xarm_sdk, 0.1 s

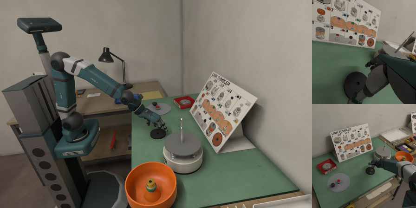R 541 -92 51, 19 25 -95, 80 -60 0, 72, tips 15 -12 123, 15 105 124, 6 44 74. Camera 519 -873 575, 3 90 -44, 99 -7 -8
arm.set_servo_cartesian([540.6, -91.7, 50.9, 180.0, -18.3, 53.1])
arm.set_gripper_position(636)
arm.move_thumb(14.9, -12.2, 122.9)
arm.move_index(15.0, 105.3, 123.6)
arm.move_middle(6.1, 43.9, 73.7)

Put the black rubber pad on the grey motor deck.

arm.set_servo_cartesian([540.6, -91.6, 43.8, 180.0, -18.3, 53.1])
arm.move_thumb(15.1, -12.3, 122.9)
arm.move_index(15.1, 105.5, 123.5)
arm.move_middle(6.1, 43.9, 73.4)
